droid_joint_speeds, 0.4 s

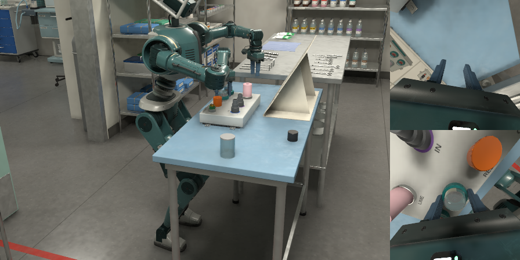R joints 78 18 -84 125 -98 98 152, 282 -13 81, 0 0 -100, -73 -69 0, 57. L joints 89 77 -86 124 -89 92 -88, 360 318 115, 0 -1 -100, -71 71 -1, 43. Torso joints 376. Base. Camera 918 -1915 728, -36 85 -38, 93 37 -3

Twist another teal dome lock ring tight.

[-0.03, -0.01, 0.02, -0.01, 0.00, 0.03, 0.50, 0.34, 0.00, 0.00, 0.00, 0.00, 0.00, 0.00, 0.00, 0.61, 0.000, 0.000, 0.000, 0.000]
